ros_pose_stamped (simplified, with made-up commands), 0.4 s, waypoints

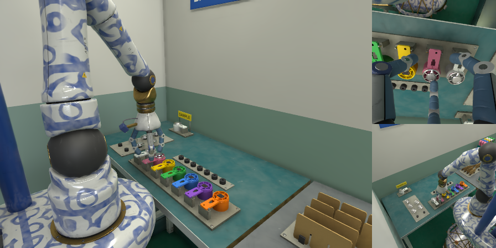R 320 164 69, 2 0 -100, 40 92 1, 67, tips 0 -40 146, 35 20 147, -38 22 150. Base. Camera -41 -468 416, 61 73 -32, 77 -64 -1
pose: {position: {x: 0.3197, y: 0.1641, z: 0.0688}, orientation: {x: 0.203, y: 0.979, z: 0.003, w: 0.008}}
gripper: {position: 0.0669}
thumb: {thumb_x: 0.0000, thumb_y: -0.0399, thumb_z: 0.1464}
index: {index_x: 0.0351, index_y: 0.0196, index_z: 0.1470}
middle: {middle_x: -0.0382, middle_y: 0.0222, middle_z: 0.1502}
base: {forward: 0.0000, left: 0.0000, turn_left: 0.000}

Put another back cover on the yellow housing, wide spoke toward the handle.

pose: {position: {x: 0.3486, y: 0.2821, z: 0.0705}, orientation: {x: -0.024, y: 1.000, z: -0.001, w: -0.001}}
gripper: {position: 0.0654}
thumb: {thumb_x: 0.0000, thumb_y: -0.0395, thumb_z: 0.1462}
index: {index_x: 0.0352, index_y: 0.0196, index_z: 0.1470}
middle: {middle_x: -0.0359, middle_y: 0.0206, middle_z: 0.1474}
